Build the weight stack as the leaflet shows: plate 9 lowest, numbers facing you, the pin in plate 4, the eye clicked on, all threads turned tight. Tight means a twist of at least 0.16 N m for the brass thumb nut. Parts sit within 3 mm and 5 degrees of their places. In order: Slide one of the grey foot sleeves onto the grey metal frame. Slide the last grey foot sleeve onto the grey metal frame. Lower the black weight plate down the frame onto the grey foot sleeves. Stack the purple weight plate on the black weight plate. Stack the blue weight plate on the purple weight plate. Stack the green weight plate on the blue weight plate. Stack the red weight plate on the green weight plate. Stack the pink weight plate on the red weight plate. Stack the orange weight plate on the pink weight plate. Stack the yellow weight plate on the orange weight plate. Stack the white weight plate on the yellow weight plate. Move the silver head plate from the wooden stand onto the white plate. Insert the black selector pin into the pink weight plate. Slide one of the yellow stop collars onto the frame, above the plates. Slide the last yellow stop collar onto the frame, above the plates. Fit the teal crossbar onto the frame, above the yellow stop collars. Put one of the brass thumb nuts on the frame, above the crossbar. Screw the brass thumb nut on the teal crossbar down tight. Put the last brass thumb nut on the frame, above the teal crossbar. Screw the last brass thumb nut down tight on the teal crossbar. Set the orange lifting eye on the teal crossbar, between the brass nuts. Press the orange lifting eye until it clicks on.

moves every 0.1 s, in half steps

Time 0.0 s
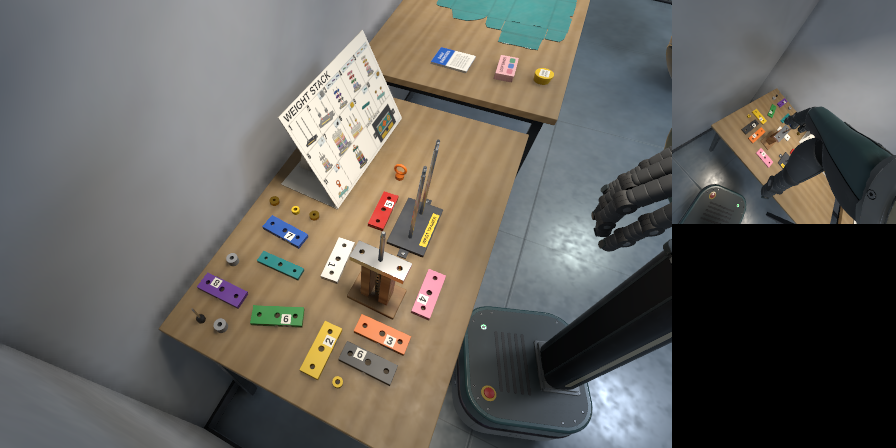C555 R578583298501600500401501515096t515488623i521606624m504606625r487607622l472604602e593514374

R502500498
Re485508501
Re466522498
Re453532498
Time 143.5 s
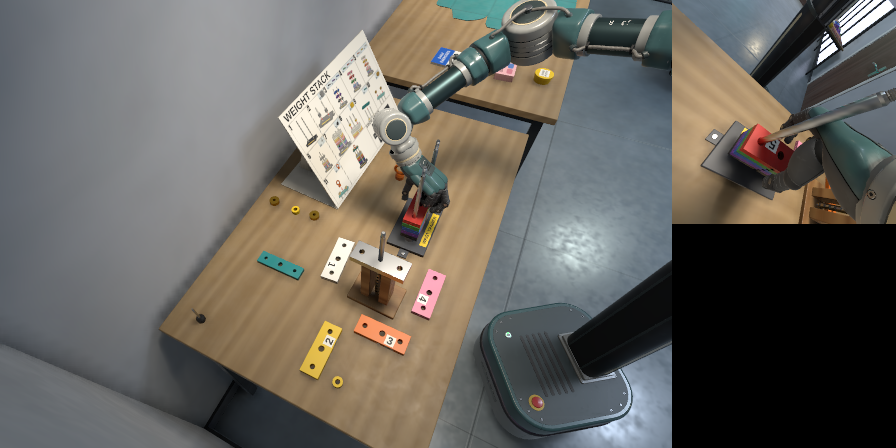C555 R549692394496599488589498455060t518496624i524571625m507571625r490541557l478538555e594609434

Rt498500500i498502501m498501501l501500500
Rt497504500i498500501
Rt498506500i498499500m499499500
hold
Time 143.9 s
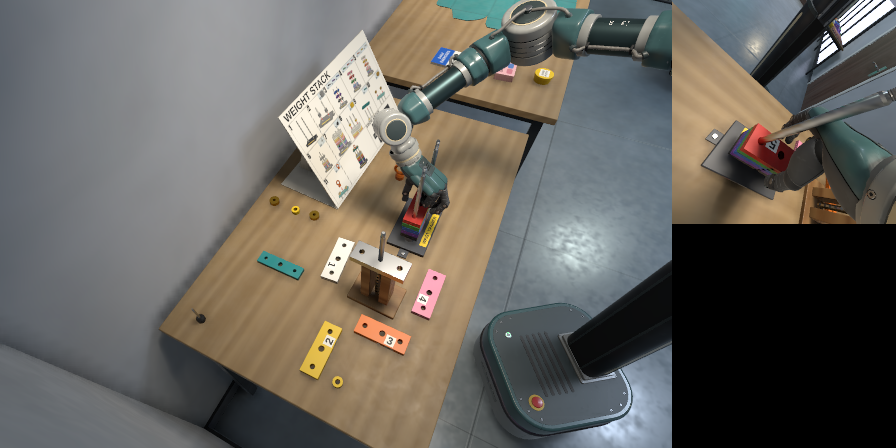C555 R549692394496599488589498455056t515501624i522571626m505572626r490541557l479538554e594609434

Rt500503501
Rt500502500m499500500
Rt500501500
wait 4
R502498500
hold
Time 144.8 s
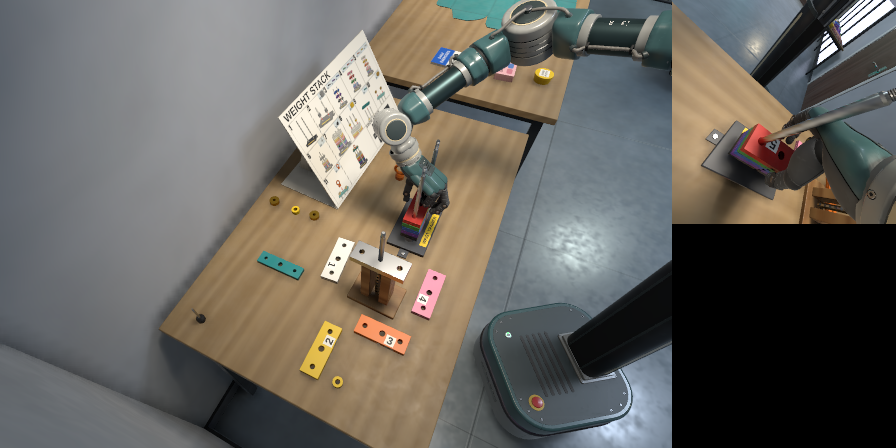C555 R549692394496599488589498455054t515503624i521571625m504572625r490541557l479538554e594609434

hold
hold
R502484498
R502464498
R502430498
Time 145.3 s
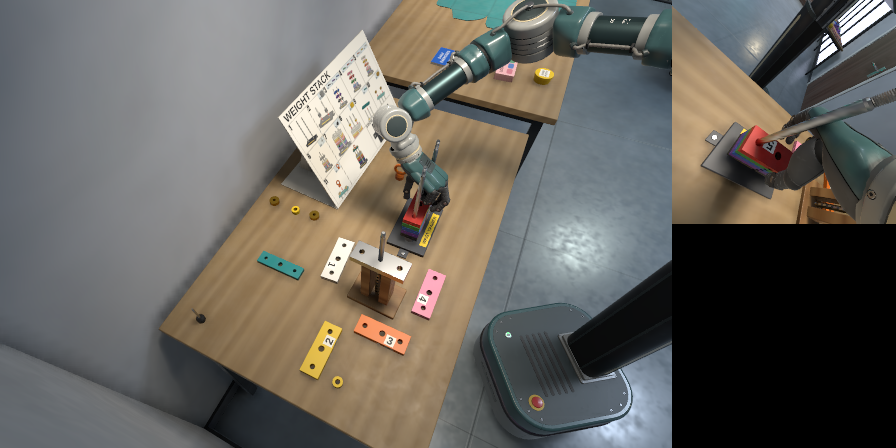C555 R549689394496599488589498455054t515503624i521571625m504572625r490541557l479538554e595607436

R504402499e509458523
R502380498e509450523
R503370497e508454518
R503366497e507458514
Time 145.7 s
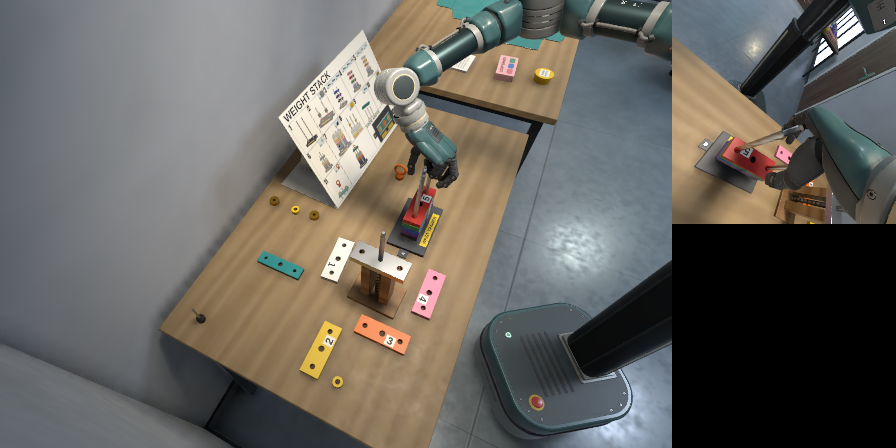C555 R549664394495599488589499455054t515503624i521571625m504572625r490541557l479538554e598597441

R502368498500502498500e510458512
R503382497500508498500e508462510
R502400490500520498500
R503428476500542500500
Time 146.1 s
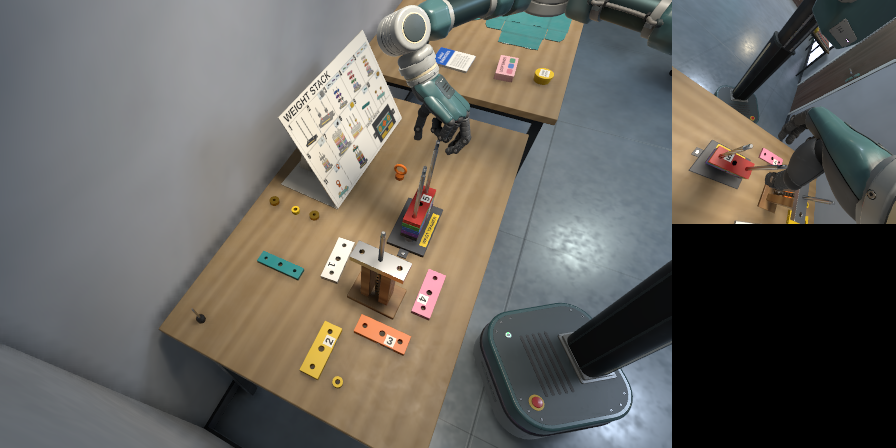C555 R549639394495599489586498448054t515503624i521571625m504572625r490541557l479538554e600589444

R504454464500562500500
R503482458500574500500
R502502453500580500500
R502516455498582500500e545498528
